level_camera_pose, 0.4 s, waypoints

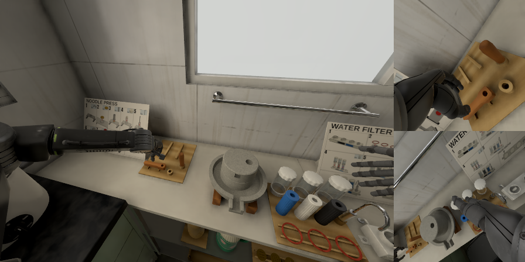R 354 227 192, -84 39 37, 53 75 40, 40, tips 58 73 72, 29 120 81, 5 132 82, -19 124 78, -41 102 71. L -192 449 436, -25 97 7, -25 0 -97, 34, tips 12 -16 104, 20 -62 105, 6 -63 105, -8 -33 55, -18 -32 50. Base. Camera 547, 0 58 82, 100 0 0
R589557298416539537553575540040t500500500i500500500m500500500r500500500l500500500 L452612359475597507475500403034t500500500i500500500m500500500r500500500l500500500 B500500500

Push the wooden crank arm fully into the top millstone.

Ri500502497l500502497 L449620360475597507475501403034t500501500r500500501
